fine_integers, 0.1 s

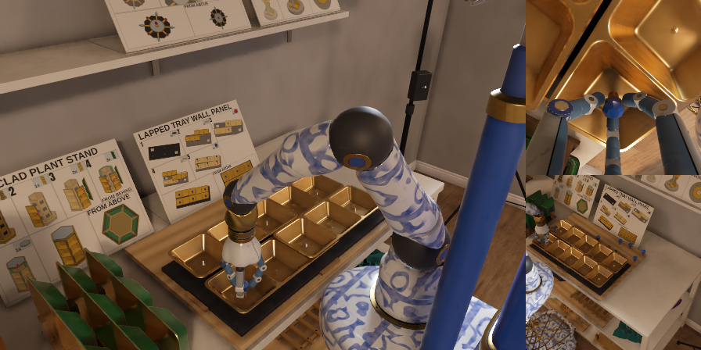R 369 208 71, 1 0 -100, -98 -17 0, 28, tips 0 -22 147, 18 12 147, -19 10 147. Base. Camera -183 722 810, 60 -63 -50, -72 -69 1
36867,20834,7128,-24046,20192,-88,2812,0,-2224,14706,1824,1215,14691,-1946,1029,14717,0,0,0

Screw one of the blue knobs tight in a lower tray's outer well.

36867,20839,7105,-26540,16921,-131,3162,0,-2525,14606,2024,1215,14591,-2146,1129,14617,8,-1,1
